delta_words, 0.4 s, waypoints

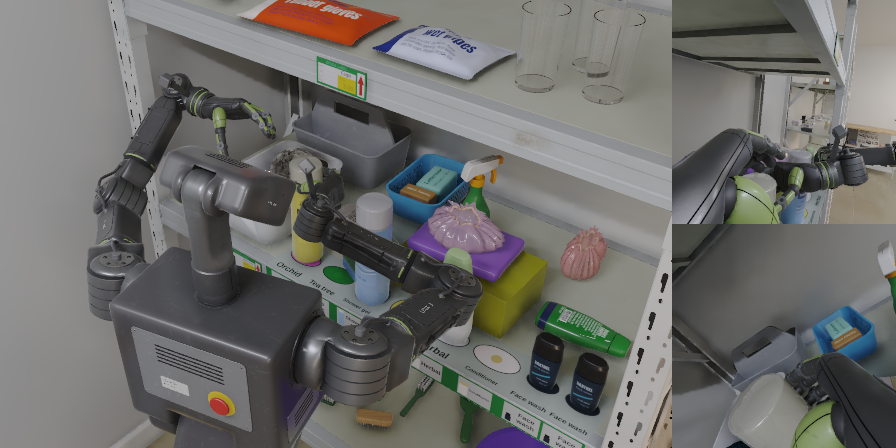R -66 849 1361, -53 27 80, 84 2 55, 60, tips 14 9 124, 21 85 126, 4 84 125, -14 82 121, -27 82 109. L -195 756 1360, 36 54 -76, -88 47 -9, 89, tips 15 5 125, 21 -99 126, 3 -98 126, -13 -99 122, -28 -99 105. Base. Camera 1065, 0 58 81, 100 1 0

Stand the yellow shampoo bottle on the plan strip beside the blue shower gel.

R right 2 near 1 tipaway 0 close 15t505543489i500480498m500482496r501492499l500500500 L right 0 close 1t500500500i500501500m500501500r500501500l500500500 B500500500
